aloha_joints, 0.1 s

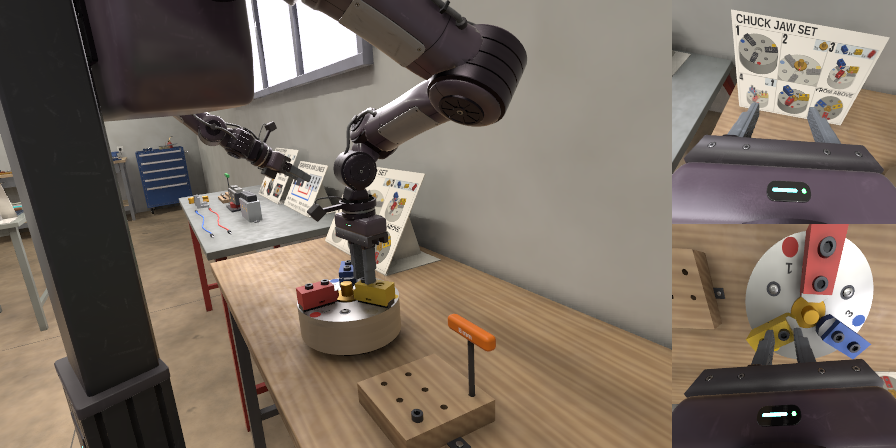R joints 48 30 -86 99 -76 -38 164, 334 -75 920, 0 0 -100, 18 98 0, 28. L joints 87 82 -132 106 11 -14 -95, 540 374 1060, 81 -15 -57, -18 -98 0, 70. Torso joints 935. Base. Camera -198 -628 1232, 63 73 -26, 74 -67 -10
[1.515, 1.431, -2.306, 1.853, 0.192, -0.251, -1.654, 0.64, 0.837, 0.518, -1.509, 1.727, -1.324, -0.668, 2.855, 0.25, 0.935, 0.000, 0.000, 0.000]

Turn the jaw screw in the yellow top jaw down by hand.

[1.515, 1.432, -2.306, 1.854, 0.191, -0.252, -1.655, 0.64, 0.837, 0.519, -1.510, 1.729, -1.324, -0.669, 2.851, 0.26, 0.935, 0.000, 0.000, 0.000]
